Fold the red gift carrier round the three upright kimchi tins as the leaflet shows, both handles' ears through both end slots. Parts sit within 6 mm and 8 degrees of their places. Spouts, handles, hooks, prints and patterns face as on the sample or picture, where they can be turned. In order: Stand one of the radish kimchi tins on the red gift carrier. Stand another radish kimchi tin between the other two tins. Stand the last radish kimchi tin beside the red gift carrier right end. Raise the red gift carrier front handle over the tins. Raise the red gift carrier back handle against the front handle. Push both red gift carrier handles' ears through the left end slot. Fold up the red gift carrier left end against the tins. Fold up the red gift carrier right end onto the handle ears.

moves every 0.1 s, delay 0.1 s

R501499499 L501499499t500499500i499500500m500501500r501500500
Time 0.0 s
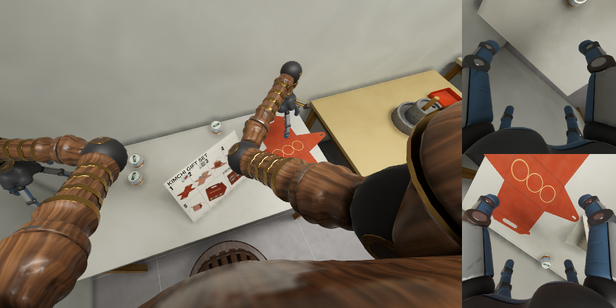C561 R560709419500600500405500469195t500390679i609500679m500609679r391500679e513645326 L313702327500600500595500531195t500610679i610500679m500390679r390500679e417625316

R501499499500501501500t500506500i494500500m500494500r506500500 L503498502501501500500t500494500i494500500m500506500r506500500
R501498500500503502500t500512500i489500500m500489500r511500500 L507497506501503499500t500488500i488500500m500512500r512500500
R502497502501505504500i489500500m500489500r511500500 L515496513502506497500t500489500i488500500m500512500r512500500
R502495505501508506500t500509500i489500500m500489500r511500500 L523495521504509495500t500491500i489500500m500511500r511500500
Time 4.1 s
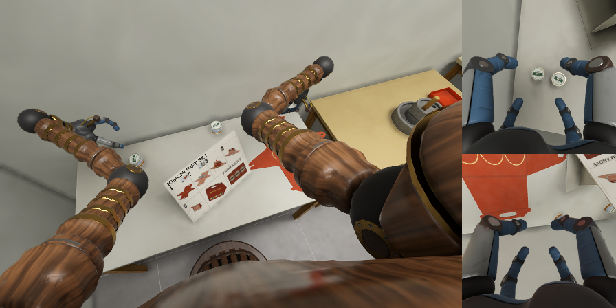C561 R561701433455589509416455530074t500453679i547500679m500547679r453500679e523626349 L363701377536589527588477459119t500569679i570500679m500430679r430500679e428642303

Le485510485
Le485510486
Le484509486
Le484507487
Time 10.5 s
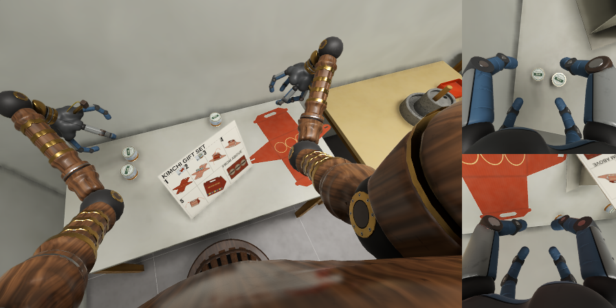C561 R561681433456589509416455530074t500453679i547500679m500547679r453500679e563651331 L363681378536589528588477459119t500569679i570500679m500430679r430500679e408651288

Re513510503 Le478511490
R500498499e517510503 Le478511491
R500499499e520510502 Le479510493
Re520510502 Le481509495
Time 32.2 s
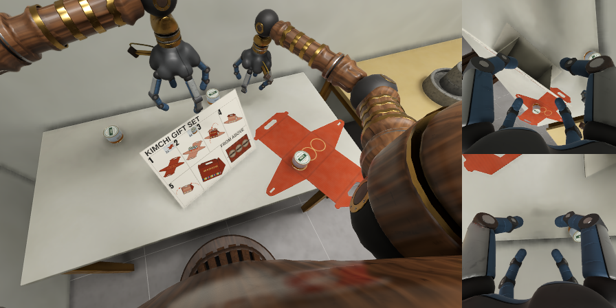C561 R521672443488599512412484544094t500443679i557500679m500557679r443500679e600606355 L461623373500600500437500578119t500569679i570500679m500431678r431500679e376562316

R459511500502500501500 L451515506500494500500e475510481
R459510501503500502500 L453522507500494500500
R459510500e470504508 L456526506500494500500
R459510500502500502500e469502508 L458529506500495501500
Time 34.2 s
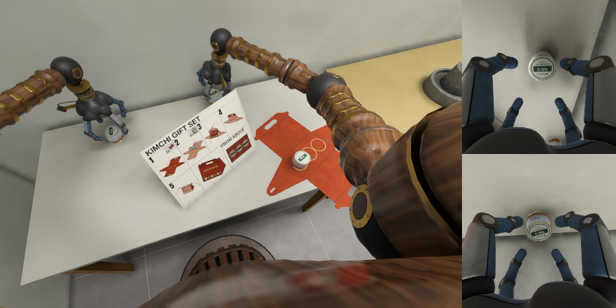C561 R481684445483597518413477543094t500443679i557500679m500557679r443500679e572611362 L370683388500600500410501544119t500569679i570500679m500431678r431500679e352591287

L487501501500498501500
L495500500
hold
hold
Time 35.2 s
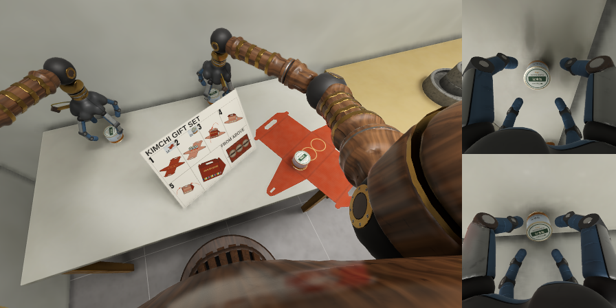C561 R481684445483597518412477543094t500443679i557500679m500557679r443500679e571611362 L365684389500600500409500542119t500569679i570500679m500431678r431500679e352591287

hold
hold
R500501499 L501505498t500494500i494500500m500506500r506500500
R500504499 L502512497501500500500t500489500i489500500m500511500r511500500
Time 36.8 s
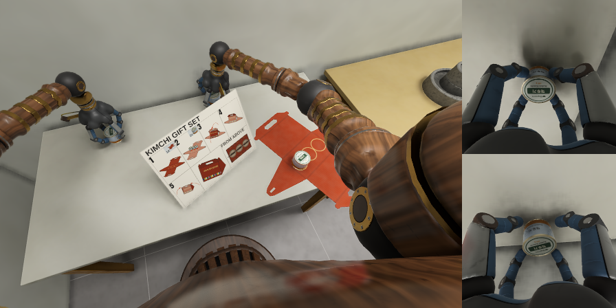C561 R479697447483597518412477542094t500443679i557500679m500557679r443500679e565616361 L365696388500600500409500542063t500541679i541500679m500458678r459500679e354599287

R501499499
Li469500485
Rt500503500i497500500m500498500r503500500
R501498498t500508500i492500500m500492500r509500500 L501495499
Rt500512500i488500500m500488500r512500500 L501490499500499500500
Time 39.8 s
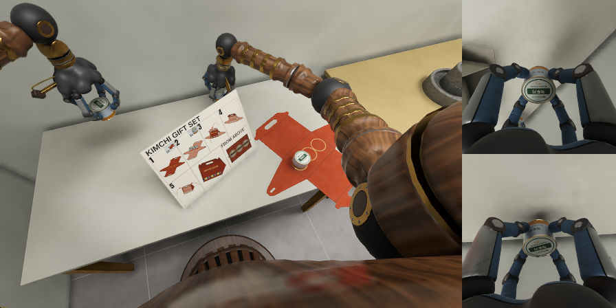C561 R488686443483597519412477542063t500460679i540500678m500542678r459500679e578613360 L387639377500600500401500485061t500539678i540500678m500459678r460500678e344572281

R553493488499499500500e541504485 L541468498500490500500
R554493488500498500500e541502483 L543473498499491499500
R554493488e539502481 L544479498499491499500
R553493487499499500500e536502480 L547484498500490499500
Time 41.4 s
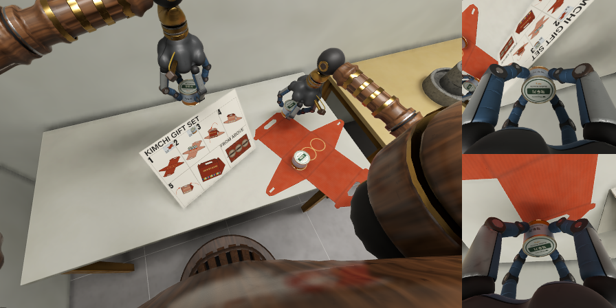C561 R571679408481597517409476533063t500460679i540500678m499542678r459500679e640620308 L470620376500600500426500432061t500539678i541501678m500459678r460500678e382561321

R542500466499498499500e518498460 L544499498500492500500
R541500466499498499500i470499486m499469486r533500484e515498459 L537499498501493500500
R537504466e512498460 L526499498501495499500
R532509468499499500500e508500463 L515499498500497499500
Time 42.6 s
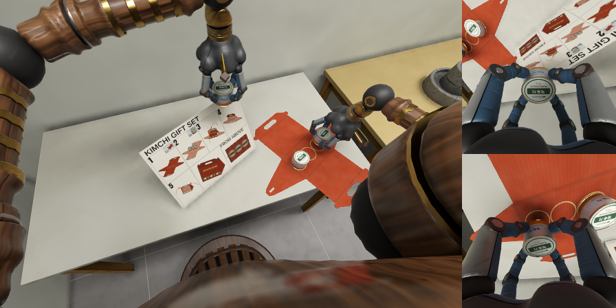C561 R602689379481597516407477529063t500460679i540500678m500542678r459500679e659602274 L494620375500600500438500422061t500539678i541501678m500459678r460500678e400560330

hold
hold
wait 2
R499498498 L498499498
R498498498
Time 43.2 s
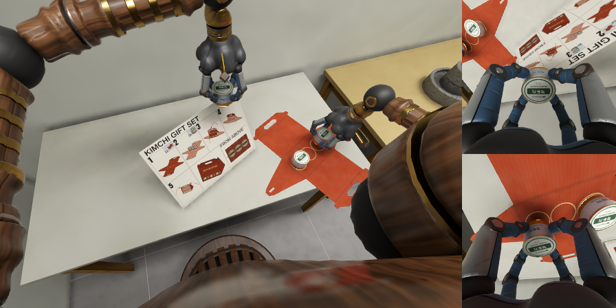C561 R602689379481597516407477529063t500460679i540500678m500542678r459500679e659601274 L494620375500600500438500422061t500539678i541501678m500459678r460500678e400560330

hold
hold
hold
R500502499i470498486m498469486e500497506
R499506499e501493509
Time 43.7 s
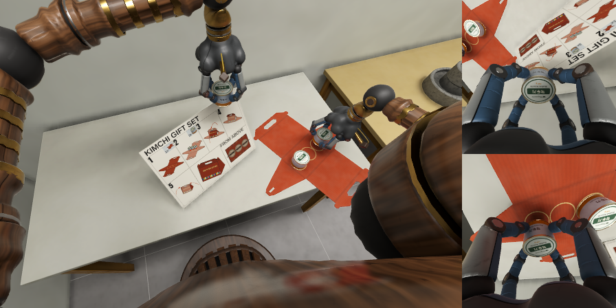C561 R602689378481597516407477529063t500460679i540500678m500542678r459500679e659601274 L494620375500600500438500422061t500539678i541501678m500459678r460500678e400560330

R499510499500499500500e503487512
R500512499500499499500e503484515 L499499498
R500511498e502487513
R499508498e501491510
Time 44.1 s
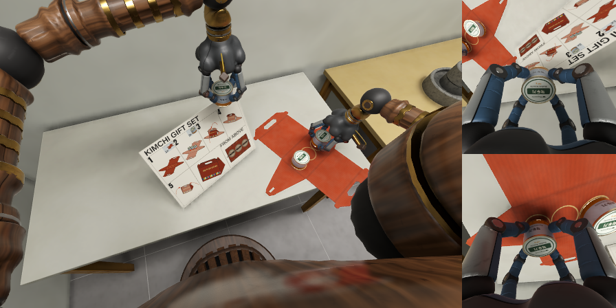C561 R602694378481597515407477528063t500460679i540500678m500542678r459500679e660596278 L494620375500600500438500422061t500539678i541501678m500459678r460500678e400560330

R499505498e501492508
R500501499e501492508
R500500499e500495507
hold
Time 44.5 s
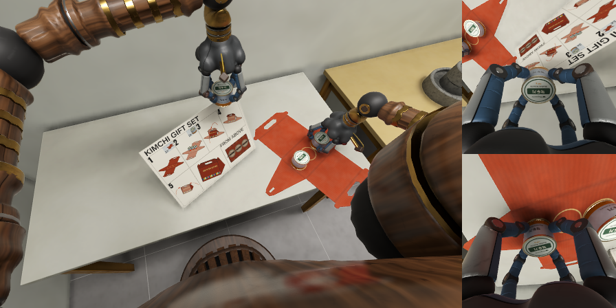C561 R602697378481597515407478528063t500460679i540500678m500542678r459500679e661592281 L494620375500600500438500422061t500539678i541501678m500459678r460500678e400560330

hold
hold
Rt500512495i484499494m499484494r518499493 L502498499
R499499499t500500501i499500500m500499500r501500500 L505498500
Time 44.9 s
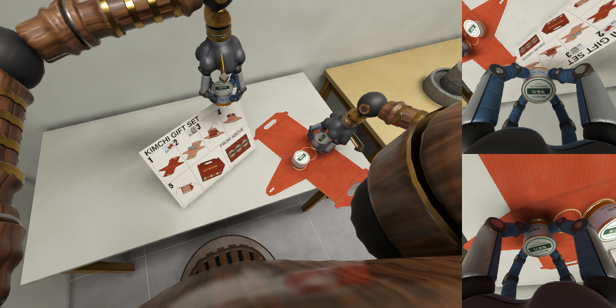C561 R602697378481597515407478528063t500460679i540500678m500542678r459500679e661591281 L494620375500600500438500422061t500539678i541501678m500459678r460500678e400560330

Rt500499500i501500500m500501500r499500500 L510498501
Rt500499500i501500500m500501500r499500500 L514498502m499530487r531501485
R500498499t500498499i502500499m500501499r499500499 L517498503
R500495498t500497500i502500500m500502500r498500500 L518498503e520497506
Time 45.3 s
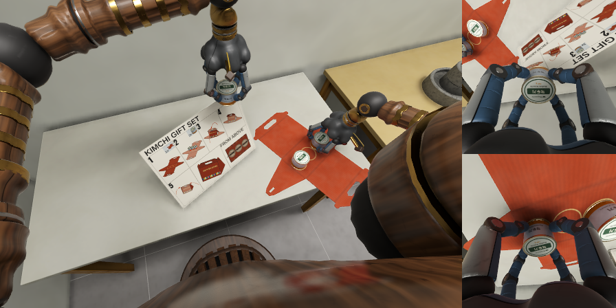C561 R602697378481597515407478528067t500458679i542500679m500545679r457500680e661591281 L498620376500600500438500422061t500539678i541501678m500459678r460500678e404560331

R500491498t500491500i509500500m500508500r491500500 L518498503e521496506
R500487498t500487500i514500501m500514500r486500500 L518498503
R500484498499501500500t500486500i515500500m500514500r486500499 L517499502
R500482498498503499500m500509500 L515499502
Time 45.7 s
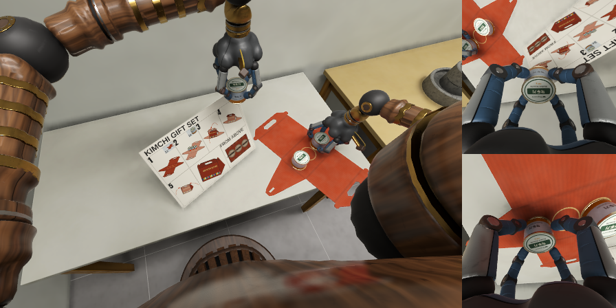C561 R602694378481597515407478529082t500449679i549500679m500551679r450500679e662589280 L506620378500600500438500422061t500539678i540501678m500459678r460501678e412559334

R500482501497506498500r495500500 L511498502
R501482504496509497500r498500500 L506498500
R500483509494511497500 L502498499
R500484513493513496500 L500499499
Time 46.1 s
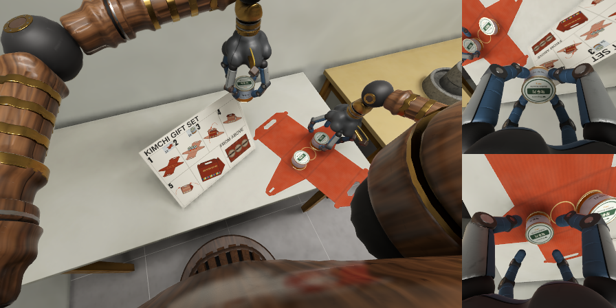C561 R603687379485598512409481538100t500440679i559500678m500560679r440500679e662585283 L511620380500600500438500422061t500539678i540501678m500459678r460501678e417560335

R501486517493514495500
R501486519494514494500e491488537
R501487517495512494500e491489533
R500488514496510495500e491492528
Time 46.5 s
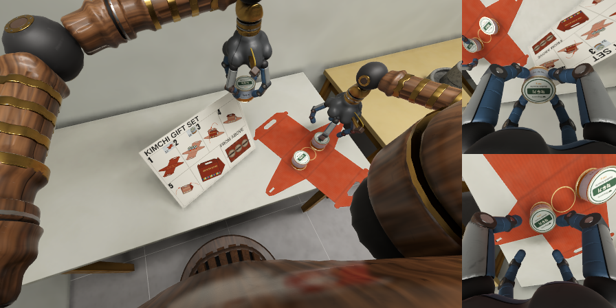C561 R604681386494600505418492557100t500440679i559500678m500560679r440500679e659580296 L512620380500600500438500422061t500539678i540501678m500459678r460501678e417560335

R500492509497508497500e493495520
R500495505499505498500
R500497501500502499500
hold
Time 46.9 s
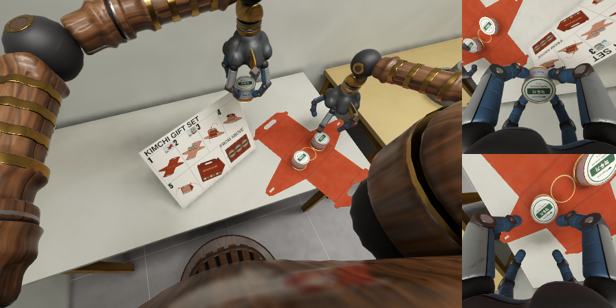C561 R604678390499600500425499566100t500440679i559500678m500560679r440500679e657577304 L512620380500600500438500422061t500539678i540501678m500459678r460501678e417560335

hold
hold
B498498502
B496493504
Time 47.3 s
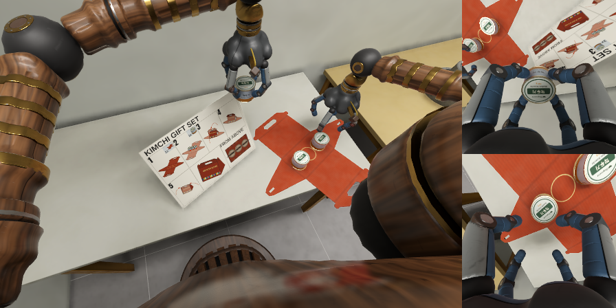C561 R604677391499600500426499567100t500440679i559500678m500560679r440500679e657577304 L512620380500600500438500422061t500539678i540501678m500459678r460501678e417560335

B492488507
B489484510
R501499499500500500500 L502498497500500501500 B486479514
L500498497 B483474517
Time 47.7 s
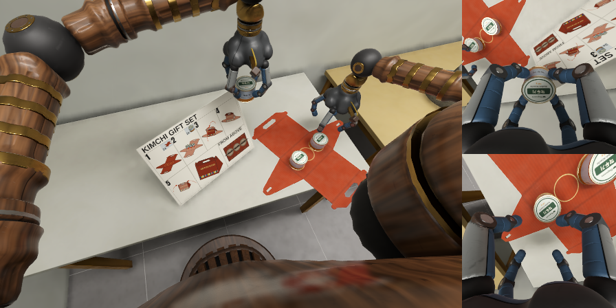C561 R605677390499600500426499567100t500440679i559500678m500560679r440500679e657577304 L512620379500600500438500422061t500539678i540501678m500459678r460501678e417560335

B480470519
B478467521
B476463524
B473459527
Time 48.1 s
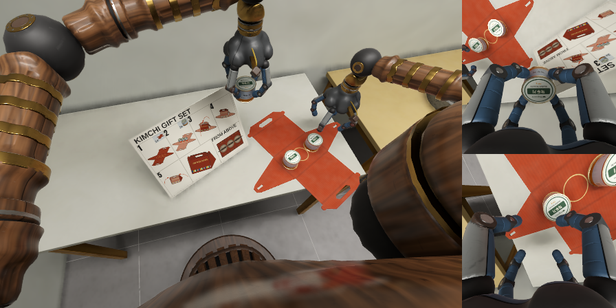C561 R605677391500600500426499567100t500440679i559500678m500560679r440500679e656577304 L512620379500600500438500422061t500539678i540501678m500459678r460501678e417559336

B471456529
Li469500486m501529487 B470453530
B468450531
B467448533
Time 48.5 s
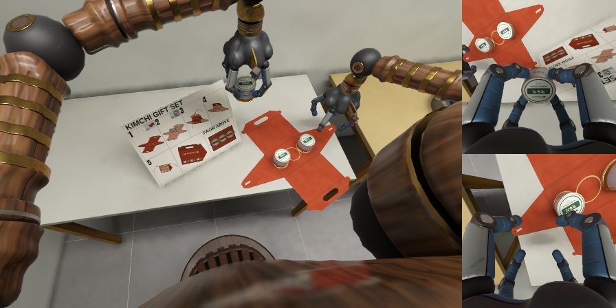C561 R605677391500600500426499567100t500440679i559500678m500560679r440500679e655577304 L512620379500600500438500422061t500539678i540501678m500459678r460500678e416559337

L499499499 B466447534
B465446535
B464445536
B464444536
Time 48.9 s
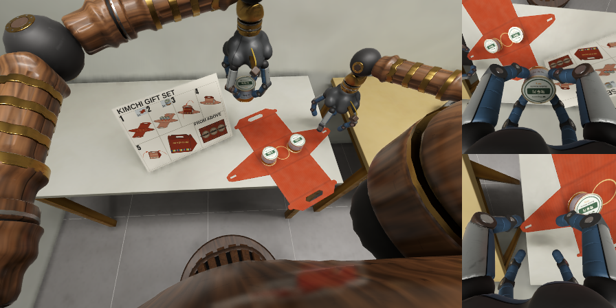C561 R604677391499600500426499567100t500440679i559500678m500560679r440500679e655577304 L512620380500600500438500422061t500539678i541501678m500459678r460500678e416559337

B465444535
B465444535
B465445535
B466447535
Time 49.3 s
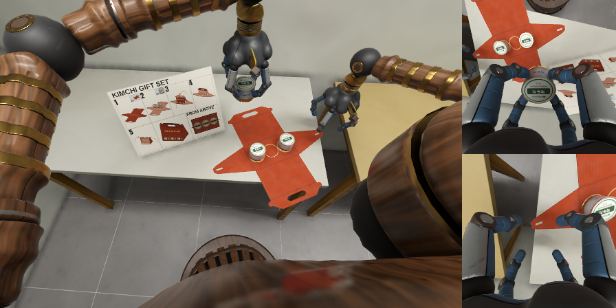C561 R604677391499600500426499567100t500440679i559500678m500560679r440500679e654577304 L512620380500600500438500422061t500539678i541501678m500459678r460500678e416559337

B467449533
B468451531
B470454530
B472456529
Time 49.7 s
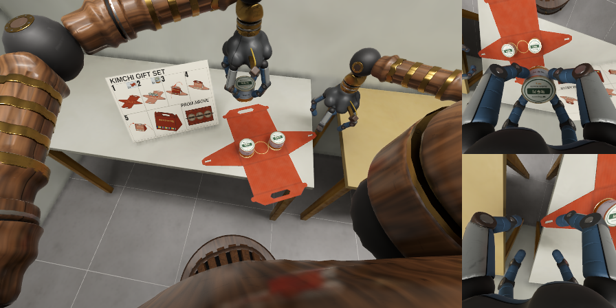C561 R604677391499600500426499567100t500440679i559500678m500560679r440500679e657577305 L511620380500600500438500422061t500539678i541501678m500459678r460500678e417559335

B474459526
B476463524
B478467521
B480471519
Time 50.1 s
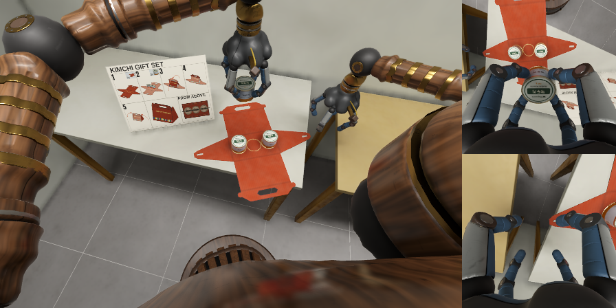C561 R604677391499600500426499567100t500440679i559500678m500560679r440500679e655577304 L511620380500600500438500422061t500539678i541501678m500459678r460500678e416559336

B483475516
B487480513
B490485510
B493489508
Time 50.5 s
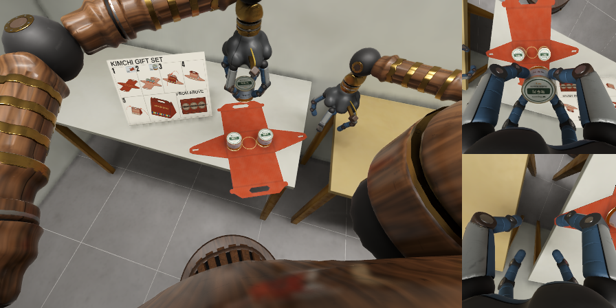C561 R604677391499600500426499567100t500440679i559500678m500560679r440500679e655577305 L511620380500600500438500422061t500539678i541501678m500459678r460500678e416559336

B496493505
hold
hold
hold
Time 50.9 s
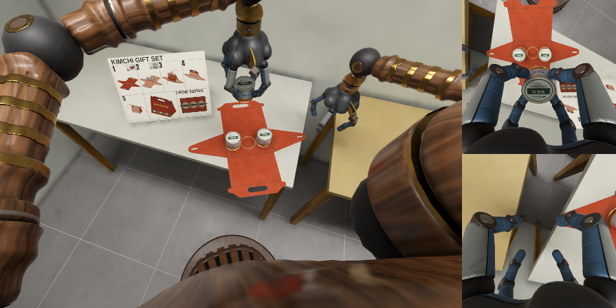C561 R604677391499600500426499567100t500440679i559500678m500560679r440500679e656577305 L511620380500600500438500422061t500539678i541501678m500459678r460500678e417559335

hold
hold
R496499503500502500500 L501504498
R491500509500504500500 L501510499
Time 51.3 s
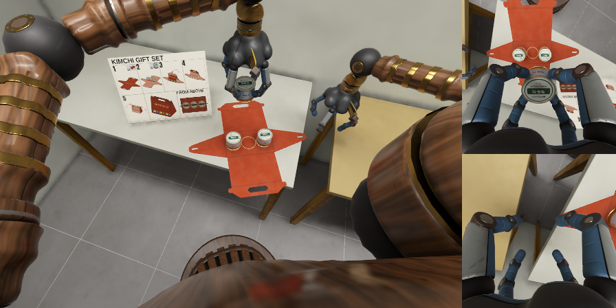C561 R604677391500600500426499567100t500440679i559500678m500560679r440500679e657577305 L512620380500600500438500422061t500539678i541501678m500459678r460500678e418559335

R483501519500507500500 L502520499
R477501527500510500500 L503529500
R471501534500513499500e477507541 L505538500e509520500
R468501539500515499500e472507544 L506542500e508521501
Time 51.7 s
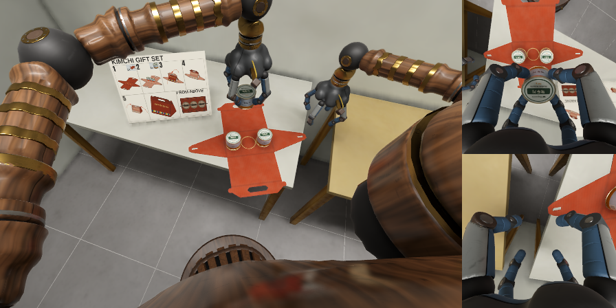C561 R596678401499600500435500576100t500440679i559500678m500560679r440500679e652580314 L513631380500600500438500422061t500539678i541501678m500459678r460500678e419565335

R466501541501515500500e469510544 L506544499e508524499
R466502540501515500500e467511542 L506544499e511525499
R466502539501515500500e464510541 L506544498501499500500e511525499
R466501540501515500500e461509539 L506544498e511524499
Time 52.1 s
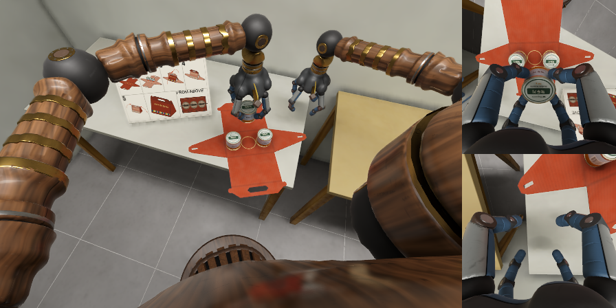C561 R582679419500600499454501589100t500440679i559500678m500560679r440500679e640582332 L516651380499600500438499421061t500539678i541501678m500459678r460500678e422574335

R466501540501515499500e458508538 L506544500e512524498
R466502539501515499500e456507536 L506543500500500499500e513524497
R469501536501514500500e458507531 L506539499e513522497
R475501530502512500500e464506524 L505532499
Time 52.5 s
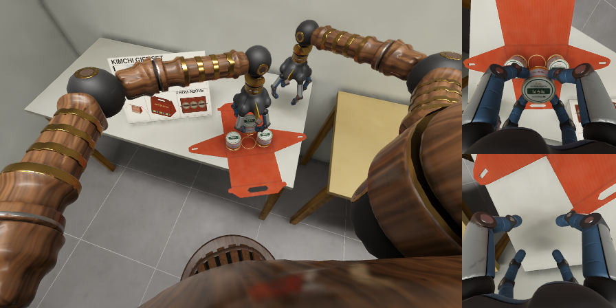C561 R567681436500600499476501597100t500440679i559500678m500560679r440500679e622585348 L519671380500600499439499421061t500539678i541501678m500459678r460500678e427585334

R482500521502508500500 L503522498
R489499512501505500500 L502513498
R495498504 L501505498
L500500499
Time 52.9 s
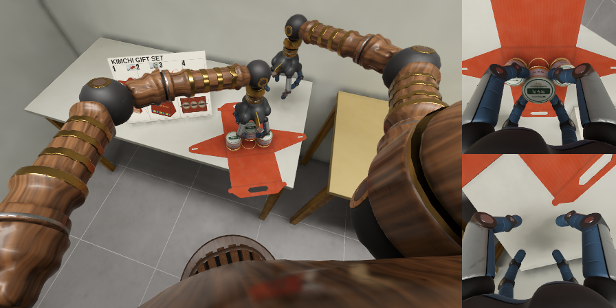C561 R561681445500600499487501599100t500440679i559500678m500560679r440500679e611587355 L521680380500600499439500421061t500539678i541501678m500459678r460500678e430591333

L499498499
hold
hold
R499499499 L499502499501499500500
L499506499
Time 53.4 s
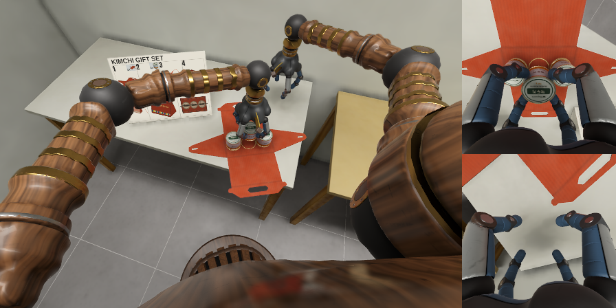C561 R561681445500600500487500599100t500440679i559500678m500560679r440500679e611587356 L521680381500600500439500421061t500539678i541501678m500459678r460500678e430591333

L499514499
L499520499
L499524499
L499523499e509511498
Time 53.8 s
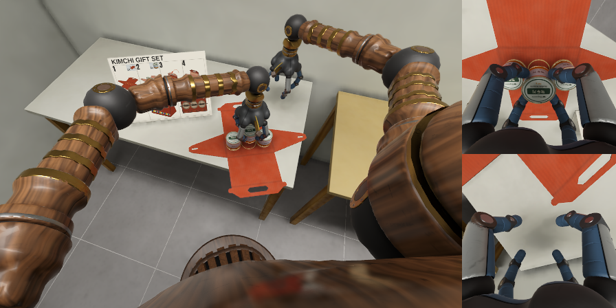C561 R561681445500600500487500599100t500440679i559500678m500560679r440500679e611587356 L521685381500600500439500420061t500539678i541501678m500459678r460500678e431595332

L499519498e509508499
L499513498
L500507498
L500503499
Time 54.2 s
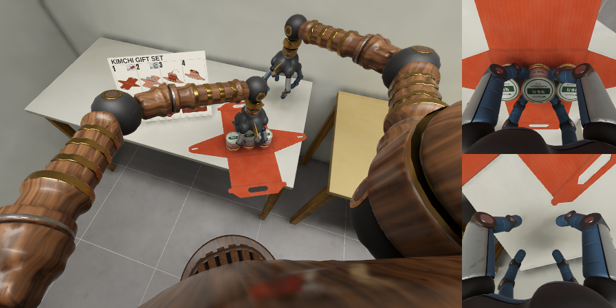C561 R561681445500600500487500599100t500440679i559500678m500560679r440500679e611587356 L521694381500600500439500420061t500539678i541501678m500459678r460500678e432598331

L499501499
hold
hold
Rt500497501i505500502m500502501r495500501
Rt500485503i523500503m500514503r480500502
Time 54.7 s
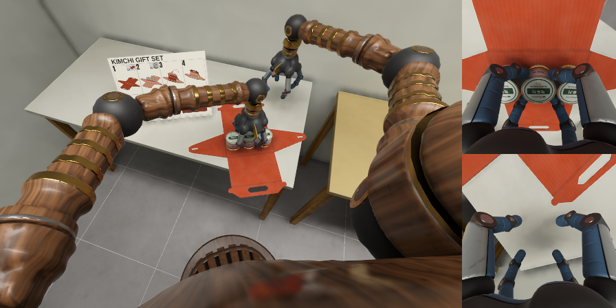C561 R561681445500600500487500599100t500440679i559500678m500560679r440500679e610587356 L521696381500600500439500420061t500539678i541500678m500459678r460500678e433599331

Rt500472503i555500498m500532503r449500499
Rt500460500i571500485m500539500r433500488
Rt500467498i563500477m500537497r437500479
Ri529500486r468500485
